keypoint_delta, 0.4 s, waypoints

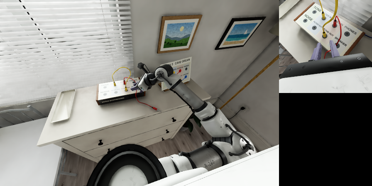R -34 394 424, -64 69 33, 40 -6 91, 28. Base. Head -15 47. Camera 507, 0 73 69, 100 0 0

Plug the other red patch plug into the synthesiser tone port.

R499472492555548469556537499 B500500500 E500500
